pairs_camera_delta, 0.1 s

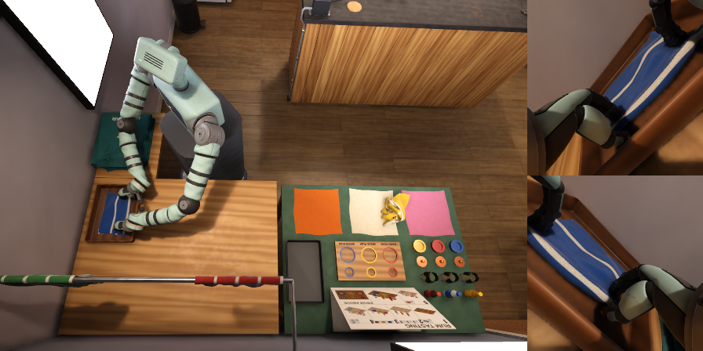R -716 118 1507, -17 41 90, -99 -5 -16, 27, tips 12 20 104, 18 60 105, 3 59 105. L -704 269 1448, -16 42 89, 99 5 15, 29, tips 12 -19 104, 18 -60 106, 3 -60 106. Base. Camera 1495, 4 -37 -93

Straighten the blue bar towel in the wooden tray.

R: position x=-1 y=+0 z=+1 grip=-1 thumb thumb_x=+0 thumb_y=+1 thumb_z=+0 index index_x=+0 index_y=+0 index_z=+0 middle middle_x=+0 middle_y=-1 middle_z=+0 | L: position x=+0 y=+0 z=+1 rotation rx=+0.0 ry=-0.1 rz=+0.1 grip=-3 thumb thumb_x=+1 thumb_y=-2 thumb_z=+1 index index_x=+0 index_y=+2 index_z=+0 middle middle_x=+0 middle_y=+1 middle_z=+0 | base forward=+0 left=+0 turn_left=+0.0
